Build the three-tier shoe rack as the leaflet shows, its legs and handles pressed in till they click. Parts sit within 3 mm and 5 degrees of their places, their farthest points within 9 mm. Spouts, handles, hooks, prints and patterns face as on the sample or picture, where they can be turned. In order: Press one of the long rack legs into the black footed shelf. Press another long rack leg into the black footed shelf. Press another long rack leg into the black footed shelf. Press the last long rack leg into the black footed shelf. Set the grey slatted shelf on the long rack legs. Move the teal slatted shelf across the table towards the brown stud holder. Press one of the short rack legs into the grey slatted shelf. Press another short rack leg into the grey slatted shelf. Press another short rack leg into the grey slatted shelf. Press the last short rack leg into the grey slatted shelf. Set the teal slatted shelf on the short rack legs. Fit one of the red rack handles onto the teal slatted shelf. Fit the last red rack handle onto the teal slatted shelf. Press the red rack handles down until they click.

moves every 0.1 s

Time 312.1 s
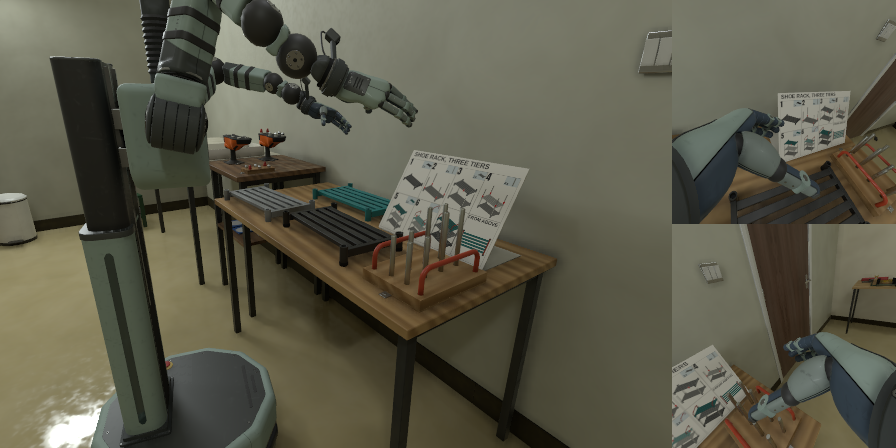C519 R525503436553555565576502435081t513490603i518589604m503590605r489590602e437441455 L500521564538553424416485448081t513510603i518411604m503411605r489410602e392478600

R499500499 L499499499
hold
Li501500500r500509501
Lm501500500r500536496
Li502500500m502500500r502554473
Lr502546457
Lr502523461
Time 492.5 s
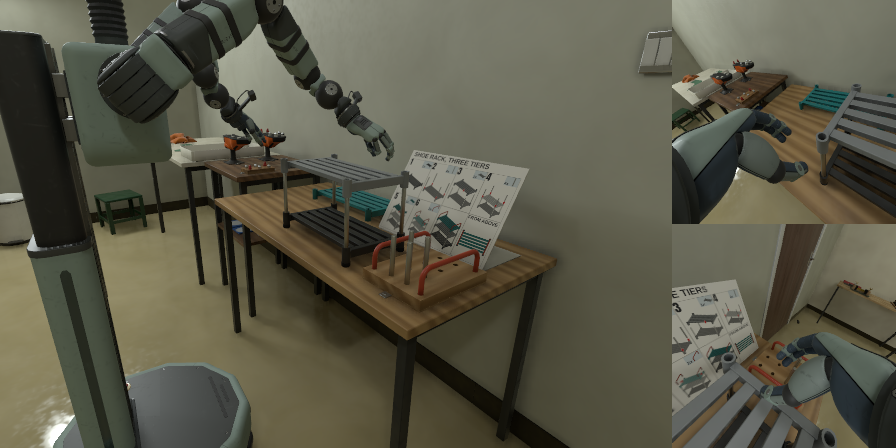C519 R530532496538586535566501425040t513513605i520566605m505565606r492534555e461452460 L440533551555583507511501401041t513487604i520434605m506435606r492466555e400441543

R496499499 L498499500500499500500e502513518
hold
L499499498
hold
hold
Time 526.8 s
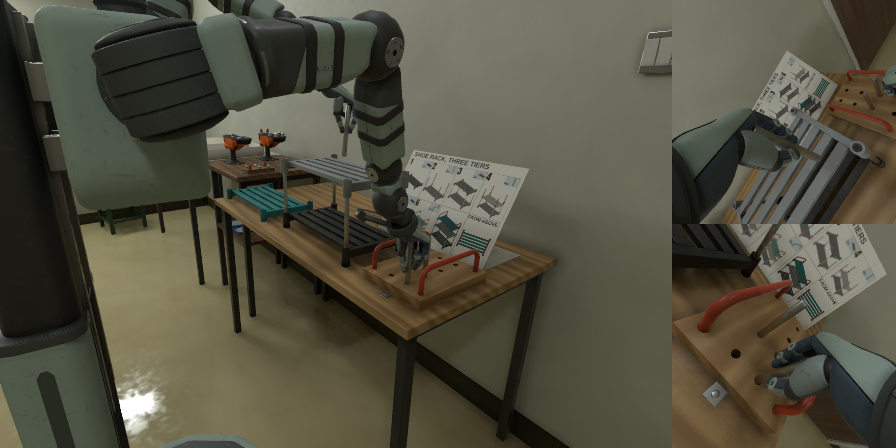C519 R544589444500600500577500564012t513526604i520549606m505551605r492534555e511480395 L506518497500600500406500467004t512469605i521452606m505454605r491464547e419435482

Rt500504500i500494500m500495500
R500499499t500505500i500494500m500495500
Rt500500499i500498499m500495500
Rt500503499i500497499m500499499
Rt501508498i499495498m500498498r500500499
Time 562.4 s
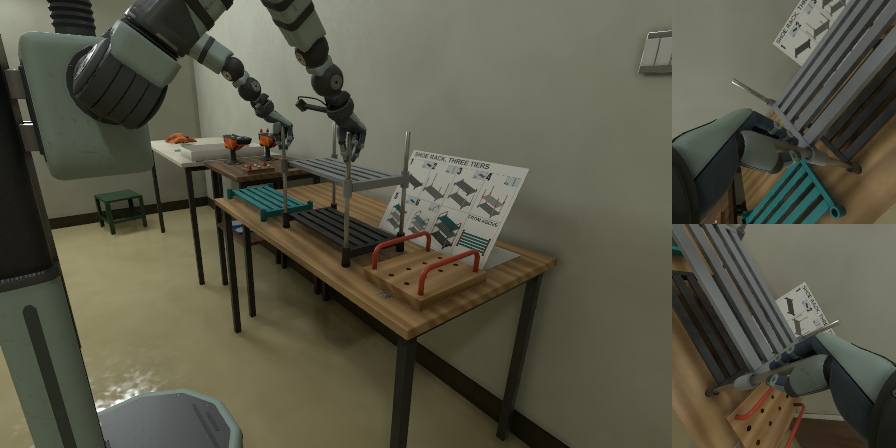C519 R509532482500600500566500575005t513528605i521545606m506546605r492536547e466439416 L457538561501600501412501452005t512472605i520455606m505455604r491464547e379448531

L498521499t501487496i498506498
L497522499
L497523500
Li499505498m500503499
hold
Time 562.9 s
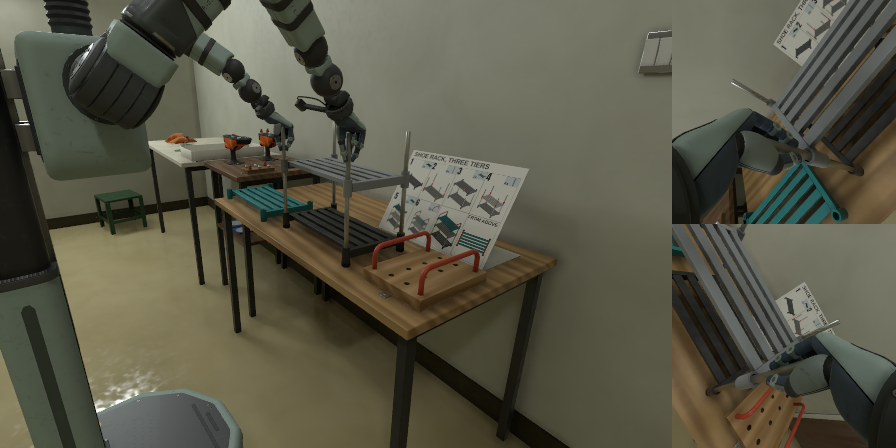C519 R508532482500600500566500575005t513528605i521545606m506546605r492536547e466440416 L458538560502600502412502452005t512474605i519457605m505456603r491464547e381450532

hold
R501503502 L495518500
R501506502 L495514500
R501511502 L496507500
R500516500 L496501500
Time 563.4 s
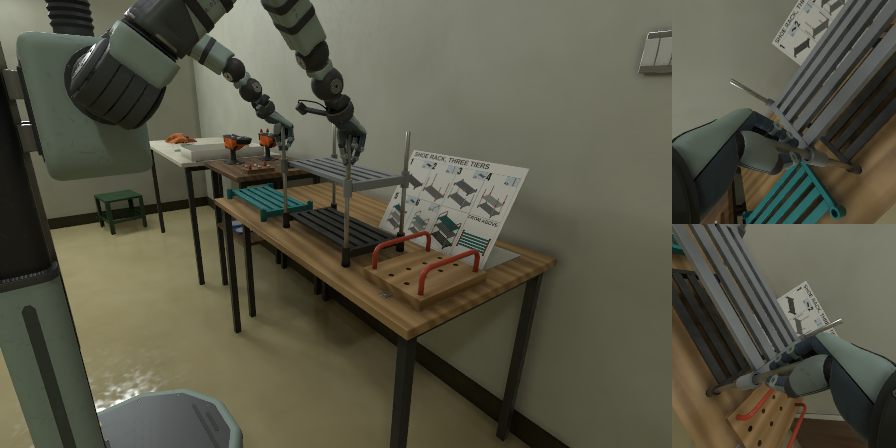C519 R509535482500600500566500575005t513527605i520544606m505544604r492536547e467441417 L457538560500600501412500452005t511473605i520457605m505455604r491464547e380449531

R500520500t502512497 L497497500
R499519499t502514495 L497494499
R499520498t501516495i498495498m500498499 L498494500
R499521497 Lt501489497i498508497m499507497
R499521497
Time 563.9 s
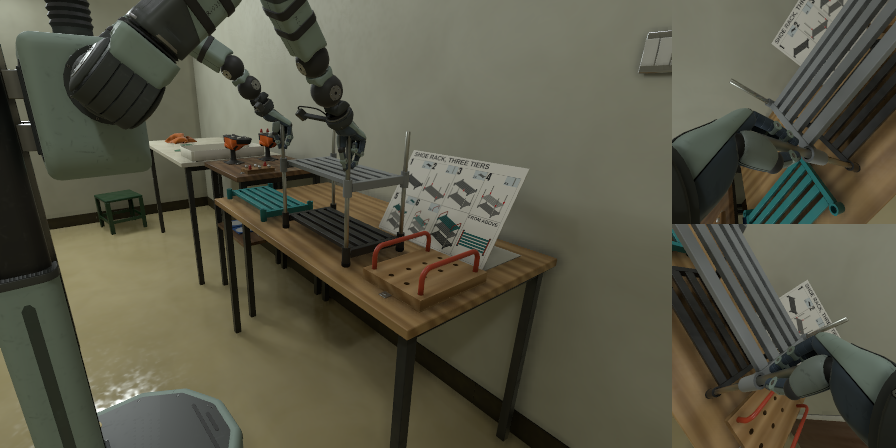C519 R509537483501600501566499575005t512524605i519541605m505542604r492536547e468442419 L456537560499600500412500452004t512471605i521455606m505454605r491464547e380448531

hold
hold
R499517496 L501501502t501495498i498504498m500503498
R499513496 L501503502t500500499i500499500m500499500
R499507497 L500503502t500501500
R500500496 L500500501i500499500m500498500
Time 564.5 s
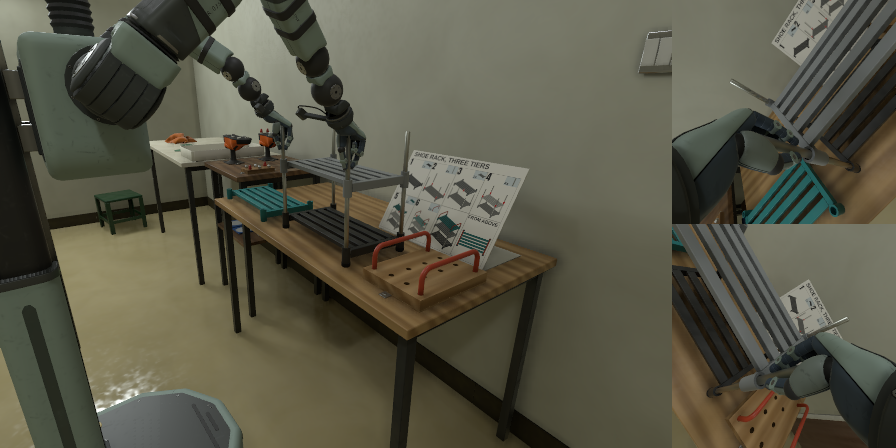C519 R509537483500600499566500575005t512524605i519542605m506543604r492536547e467442419 L456538560500600500412500452007t512473605i521455606m504454605r491464547e380448531

R500496497 Li500499500
R500494498 Lt500500499i500498500m500498500
R500494498 Lt500503499i500495500m500495500
R500495498t501515496i499494498m499496498 Lt500506499i499489500m500491500r500501504
L498500499t500510499i499487499m501489500
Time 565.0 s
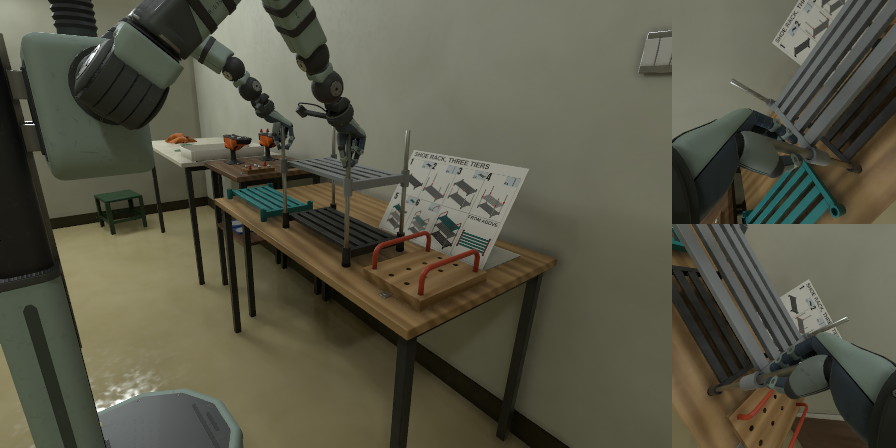C519 R509536483500600499566501575005t512526605i519543605m506544605r492536547e466441418 L457537561500600500412500452015t512477604i521450606m504449605r491464548e379448531

Lt500506500r500500505
Lt500502500i499495500r500501505
R500498498t501511497i499495498
R500500498t500504499i500498499m500499499 L499495499t501498500r500501503
R500502498t500499500i500501500m500501500 L499489499
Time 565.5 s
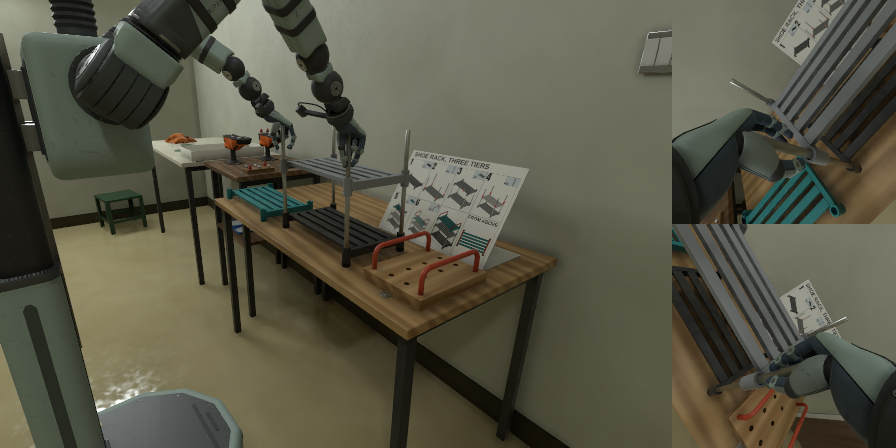C519 R509536483500600499566501575005t512525605i520543605m505544605r492536547e466441418 L457537561499600500412500452029t512482604i520440605m505440605r491466555e379448531

R500502498 L499483498
Rt500499500i499501500m500501500 L500480498
Ri500501500m500501500 L500476498
R500499499t500498500i500503500m500503500 L500473499
R500490498t500495499i500509499m500507500r500499502 L499473499
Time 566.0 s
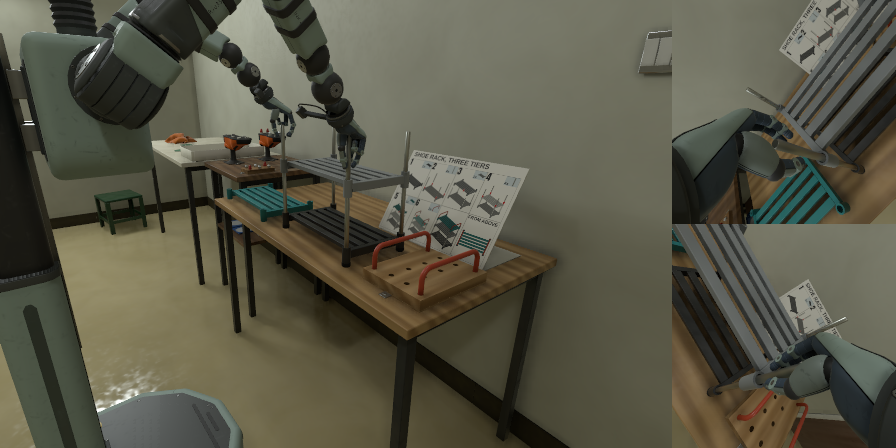C519 R509536483500600500566500575010t512523605i520545606m505546605r492536547e467441418 L457526560500600500412500452028t513481604i520440605m505440605r491466555e375443528

R500477498t500493499i500513500m500511501r500499504 L499474499
R499465499i500513500m500511500r500498506 L499476499
R499457500t500497499m500508500r500499505 L499478499
R499457500t500501500r500499504 L499480499
R499461500i500501500r500500503 L499482499t500502500i500498500m500498500
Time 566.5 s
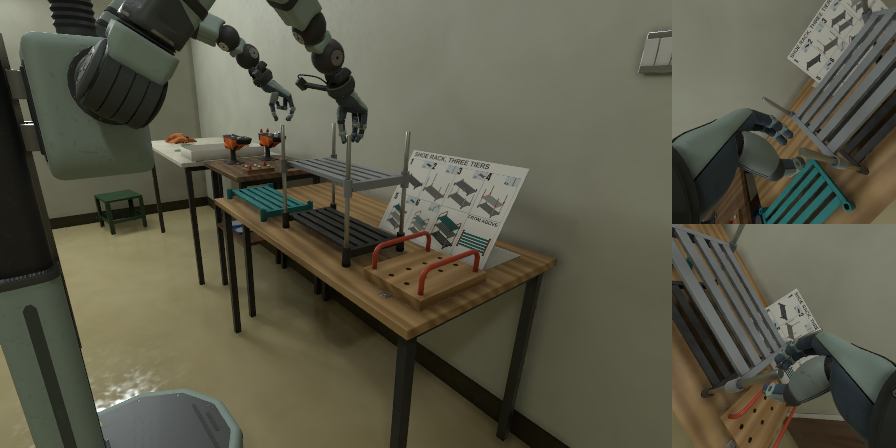C519 R509518483500600500566500575029t512517604i520559605m505559605r492534553e460434412 L456514560500600500412500452028t513481604i520440605m505440605r491466555e373438524

R500467500t500499500i500503500m500504500 L500484499t500506500i500495500m500494500
R500473499t500495500i500506500m500506500 L500487499i500494500
R499485499 L500492499i500496500
R499494499
hold
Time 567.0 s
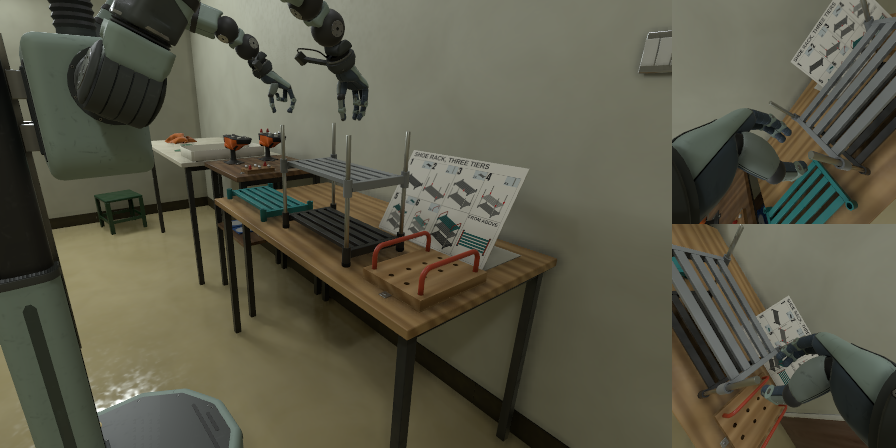C519 R509507483500600500566500575039t512514604i520565605m505565605r492534555e456431409 L457508560500600500412500452040t513487604i520435605m505435605r491466555e372437522

hold
hold
hold
B501502500
B503507501
B506515502
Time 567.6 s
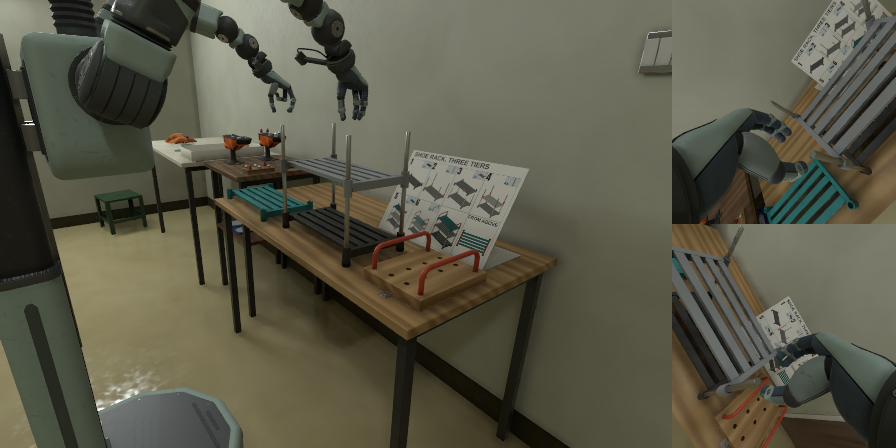C519 R509507484500600500566500575040t512513604i520566605m505565605r492534555e456431410 L456508562500600500412500452040t513487604i520435605m505434605r491466555e371437523

B509524503
B513532504
B516539505
B518546506
B520553507
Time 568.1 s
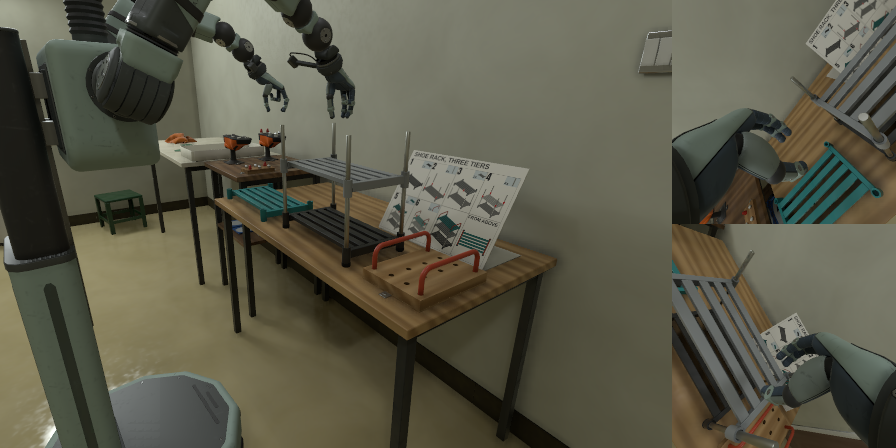C519 R501507507500600500565500576040t512513604i520566605m505565605r492534555e450431430 L447509584500600500413500450040t513487604i520435605m505434605r491466555e364437542

B522557507
B524560508
B525563508
B525565508
B526566508
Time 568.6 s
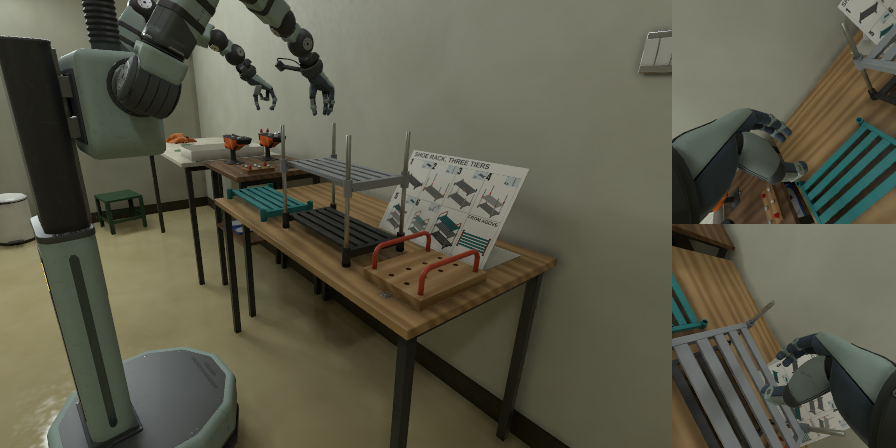C519 R487507546500600500563500578040t512513604i520566605m505565605r492534555e439431466 L432509621500600500415500448040t513487604i520435605m505434605r491466555e350437575

B526566509
B525565508
B523561508
B522557507
B520551507
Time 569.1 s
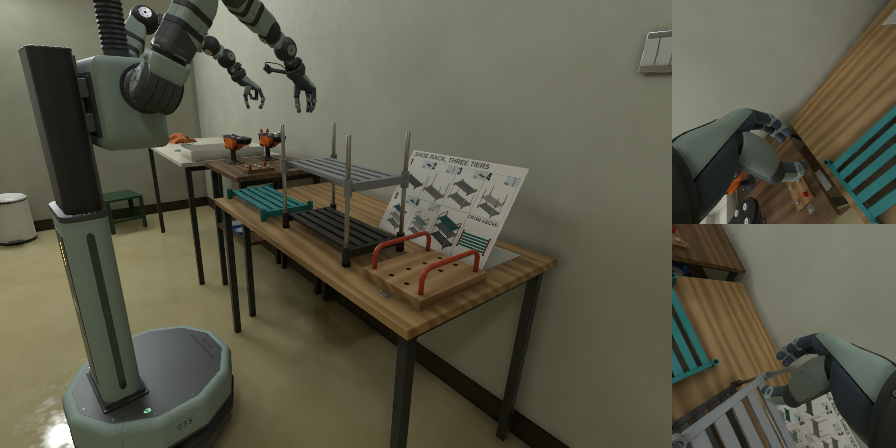C519 R472507583500600500560500580040t512513604i520566605m505565605r492534555e427431502 L414509657500600500416500445040t513487604i520435605m505434605r491466555e334437609

B518545506
B516540505
B513532504
B510524503
B506515502
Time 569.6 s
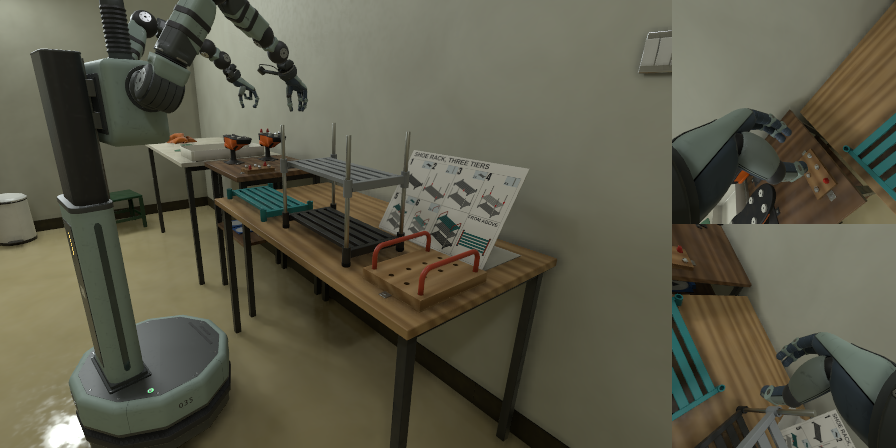C519 R465507602500600500559500581040t512513604i520566605m505565605r492534555e419431523 L405509675500600500417500444040t513487604i520435605m505434605r491466555e325437628

B503507501
hold
hold
hold
hold
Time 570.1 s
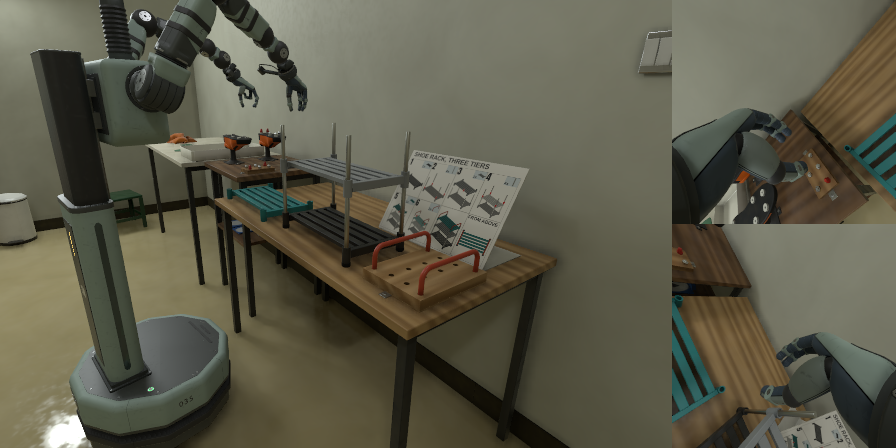C519 R465507603500600500559500581040t512513604i520566605m505565605r492534555e419431525 L405508675500600500417500444040t513487604i520435605m505434605r491466555e324437630

hold
hold
hold
hold
hold
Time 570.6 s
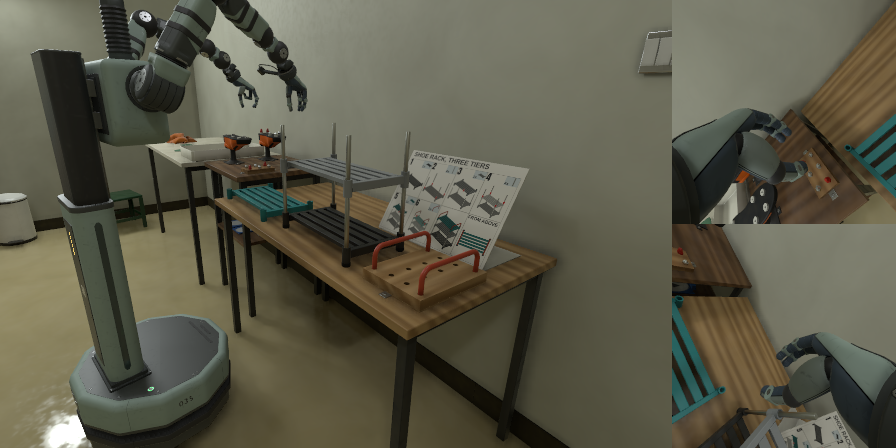C519 R464507603500600500559500581040t512513604i520566605m505565605r492534555e419431525 L405508676500600500417500444040t513487604i520435605m505434605r491466555e324437630

R502505500500504501500 L497505498500498499500
R504511502501508502500 L494511496499495498500
R506516504501512502500 L492516495498493496500
R507518505502515503500 L491519494498492495500
R508520505502517503500 L489524493498491495500
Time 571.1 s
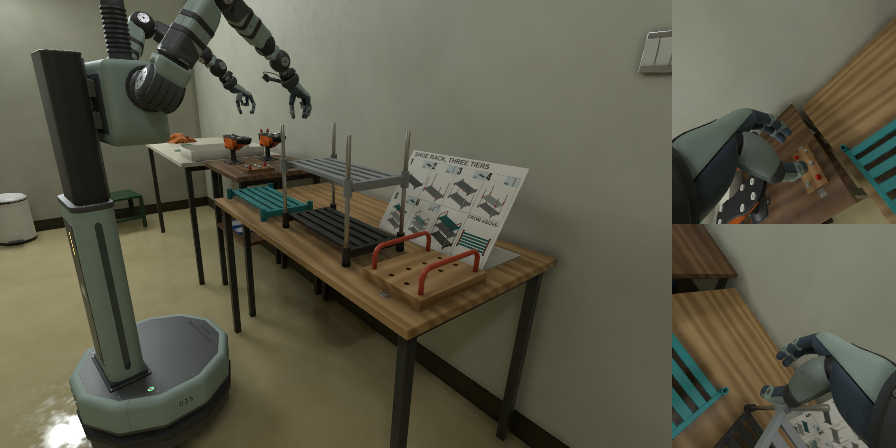C519 R467515606496600503574501568040t512513604i520566605m505565605r492534555e420433530 L402516674506600498424503435040t513487604i520435605m505434605r491466555e321438632

R508520504502518503500 L488526492498490495500
R508522504502518503500 L487527491497489495500
R509525504502518503500 L487527491497488494500
R509527504503518502500 L487528491498488494500
R509530504503518502500 L487528491498489494500
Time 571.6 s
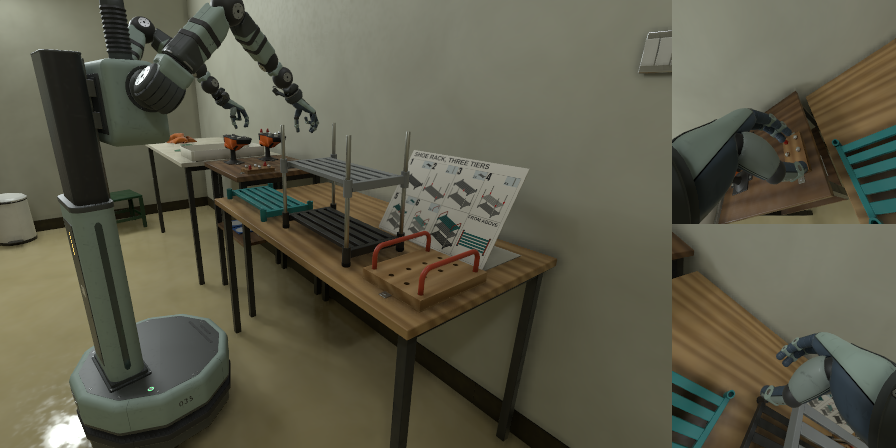C519 R472528609492599509592504540040t512513604i520566605m505565605r492534555e424440540 L396531669517598496440507421040t513487604i520435605m505434605r491466555e319441636

R508529503503518501500 L487528492497489494500
R506527502503518501500 L488528492497489494500
R505526501504518500500 L488527491498489495500
R505527500504518500500 L487527490498489495500
R504528499504518500500 L488528490497489494500
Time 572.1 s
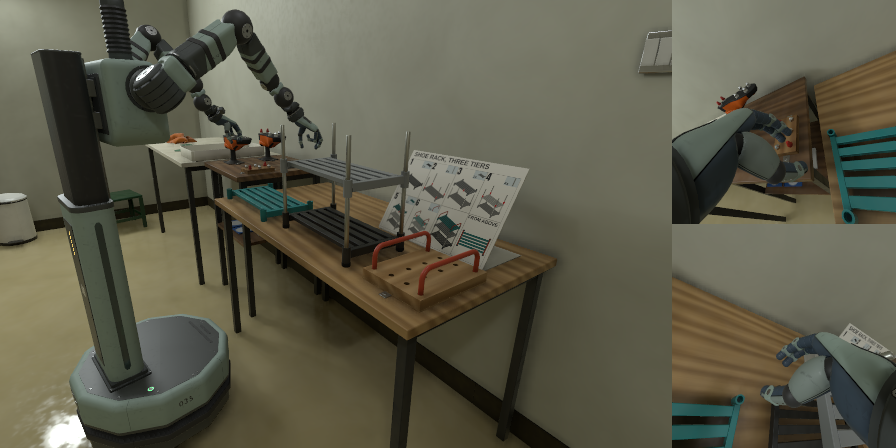C519 R476543610495598518600504508040t512513604i520566605m505565605r492534555e427451551 L389546665528596496458508410040t513487604i520435605m505434605r491466555e321447641

R503528498504518499500 L488527491497489494500
R501528498505518498500 L487528491497489494500
R500528497505518498500 L487528491498489494500
R499527496505517498500 L488528491498488495500
R498529494505518498500 L488528490497488495500e517526510
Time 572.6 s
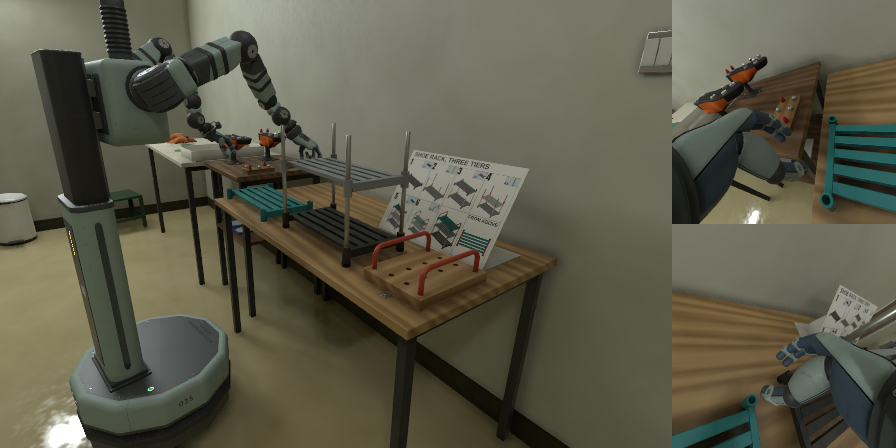C519 R477558610505596526597502475040t512513604i520566605m505565605r492534555e428463559 L383562661539592498479507403040t513487604i520435605m505434605r491466555e328457646

R497529493505518497500 L488528490497489494500
R495530492506517496500 L488527491498489494500
R493530490506517496500 L488527491498489494500
R492530488506517496500 L489526491498489495500
R492527488506516495500 L490524491498490495500
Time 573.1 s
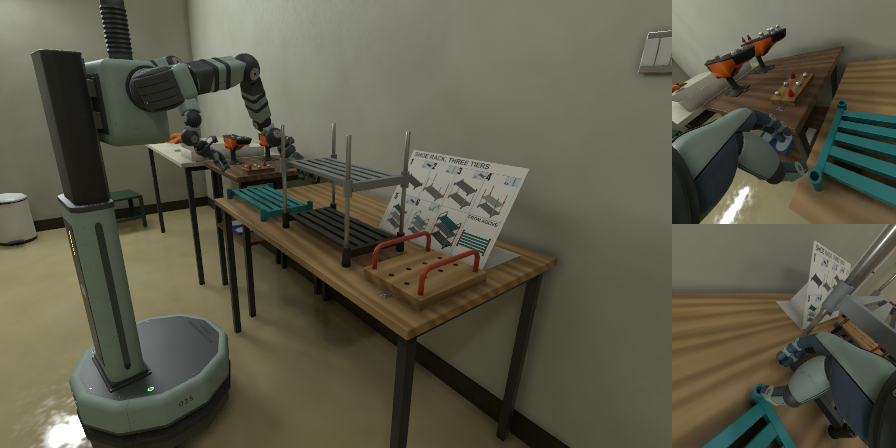C519 R475575606521592533584500446040t512513604i520566605m505565605r492534555e428478566 L378576657548588503499504400040t513487604i520435605m505434605r491466555e336472651

R491524489506515495500 L491522492498491495500
R492521490505514495500 L491519493498492496500
R492518491504512496500 L492517494498493497500
R493515492504510497500 L494514495499494497500
R494512493504508497500 L495511495499495497500
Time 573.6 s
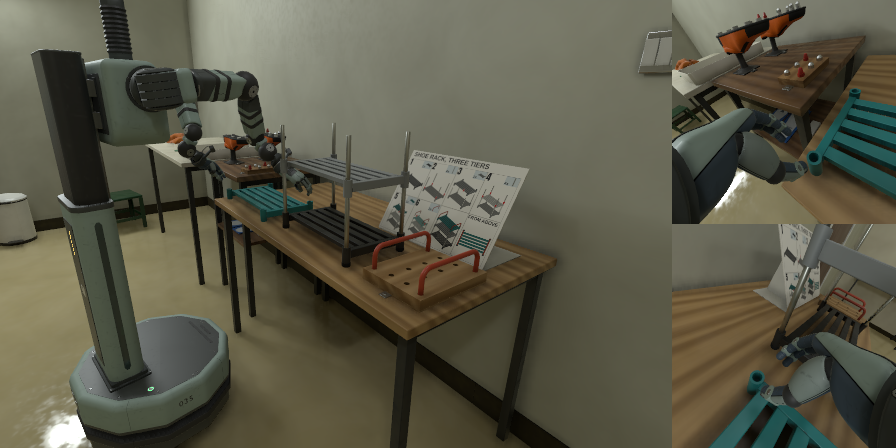C519 R471585601535587534570500429040t512513604i520566605m505565605r492534555e425490570 L374586654553584507512500401040t513487604i520435605m505434605r491466555e340487652

R497507495 L497505496
hold
hold
hold
R500499499500501500500 L500499499
hold
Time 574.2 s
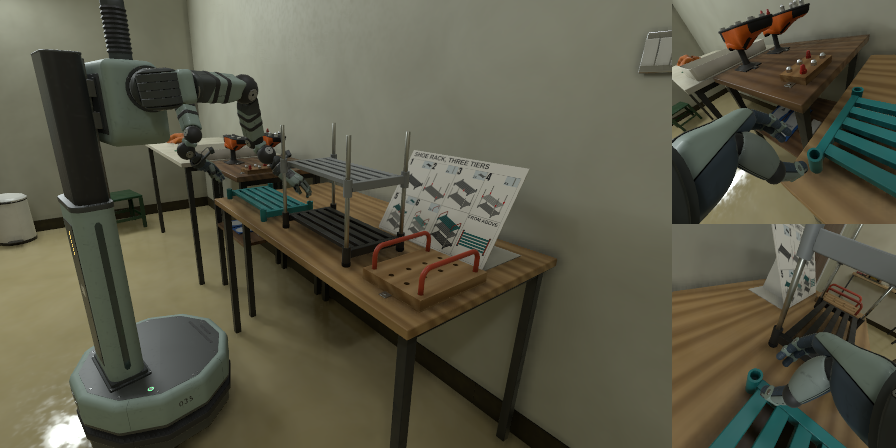C519 R471586601537586534568500427040t512513604i520566605m505565605r492534555e425493571 L373587654554584507514500401040t513487604i520435605m505434605r491466555e340490653

R499499499500500500500
hold
hold
hold
R505509501 L506509498500499500500
R509519504500499500500 L512519498
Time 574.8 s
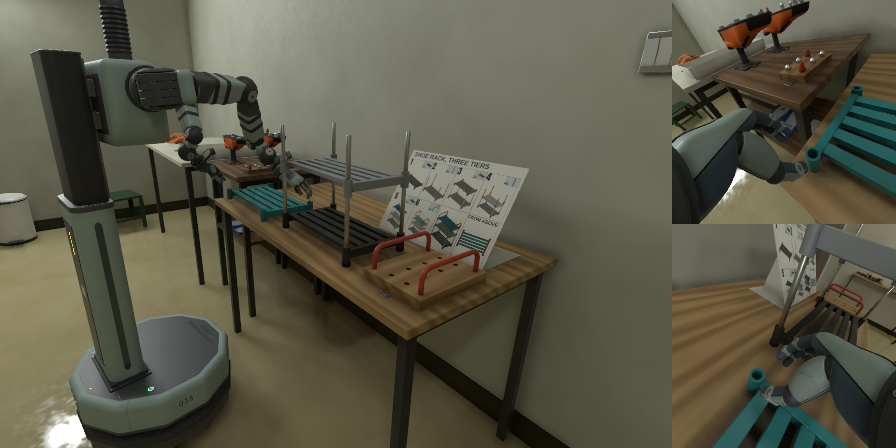C519 R472588601537587534568500427040t512513604i520566605m505565605r492534555e424494571 L375589654554584508514500401040t513487604i520435605m505434605r491466555e340491652

R511525506 L515524499500499500500
R510524507t501503500i500498500m500499500 L515523500t500498500i500502500m500501500
R507519505t501506500i500495500m500495500 L512519500t500495500i500505500m500505500
R505513503i500495500 L508513500i500505500
R503507501t500505500i500495500m500495500 L504506499t500496500i500506500m500505500
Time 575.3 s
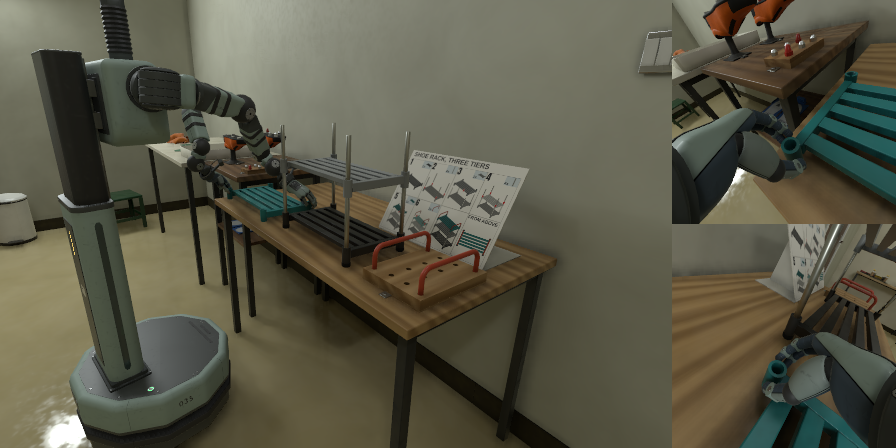C519 R477599605536587534569500428030t513518604i520561605m505561605r492534555e421508571 L381600655554584508515500401032t513483604i520439606m505439605r491466555e347499649

Rt500504500i500495500m500495500 Lt500497500i500506500m500505500
Rt500504500i500495500m500496500 Lt500497500i500506500m500504500
R499499499t500499500i500495500m500495500 Lt500497500i500506500m500505500
Ri500495500m500495500 Lt500497500i500506499m500505500
Ri500495500 Lt500497500i500501499m500505500
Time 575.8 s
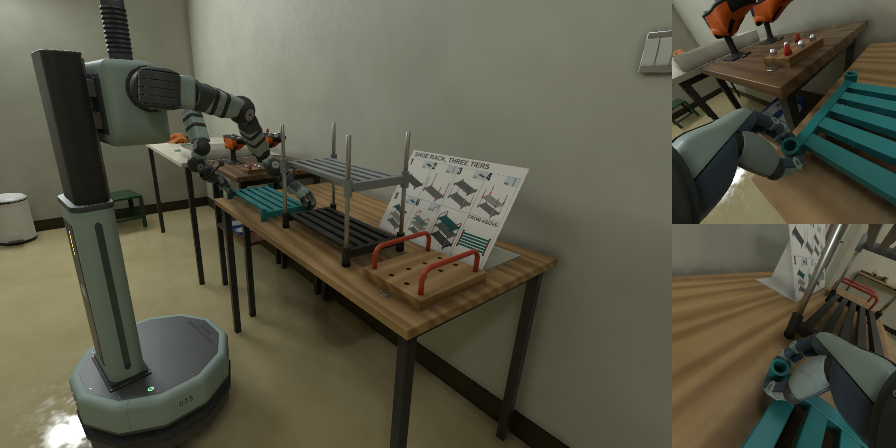C519 R477599605536587534569500428023t513519605i520554606m505555605r492534555e421509571 L381600655554584508515500401022t513480604i520446606m505446605r491466555e347499649

Ri500494500m500495500 Lt500501500m500505500
Ri500494500m501500500 Lm500505500
Rt500507499i500497499m500498499 Lt500497500i500502500m500501500
Rt501513497i499495497m500496497r500500498 Lt501489498i499505499m500503498r500500499
Rt501518495i498493496m499493497 Lt501483496i499507498m500505497r500500497
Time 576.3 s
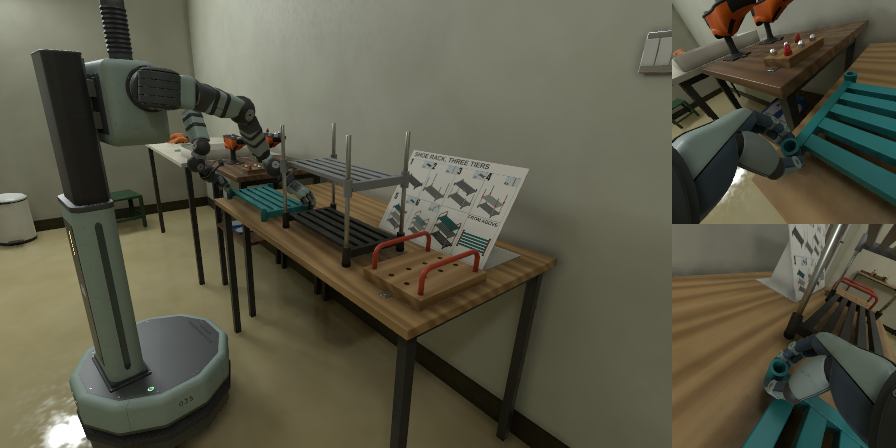C519 R477599605536587534569500428018t513522604i520551605m505552604r492534554e421509571 L381600655554584508515500401020t513479604i520446605m505448605r491466555e347499649

Rt501513497i498493497m500494498r500500497 Lt501482495i499508498m499507497
Rt501510498i499493498m500495499 L500500499i499509498m499508497
Rr500500498 Lr500500498
Rr500500498 Lr500500498
R500497499r500500498 L500498498r500500498
R500487499 L500488498
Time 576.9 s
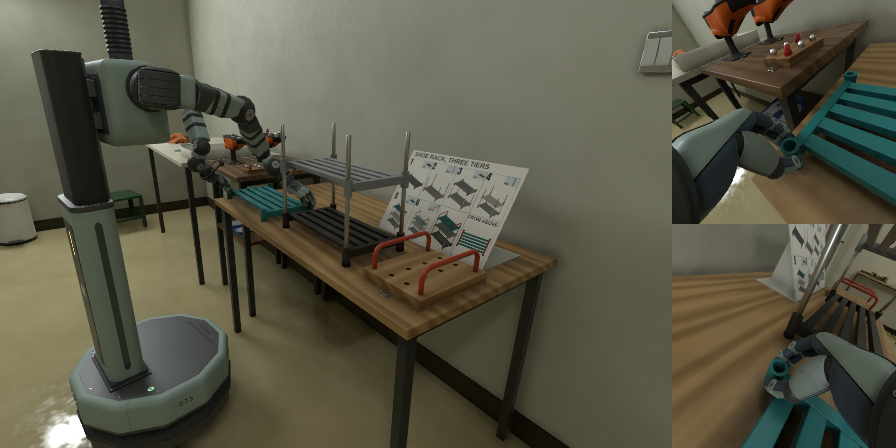C519 R477599605536587534569500428017t513522604i520551605m505552605r492534551e421509571 L381600655554584508515500401018t513478604i520446605m505448605r491466551e347499649

R500475499r500500498 L500475499r500499498
R500462499t501511497r500500498 L500463499
R499455498m500494498 L499455498
R501451498t501513496i498492497m500494497r500501498 L500451496r500499498
R503450498500499500500t501515496i498491497m499493497 L501450494501499500500
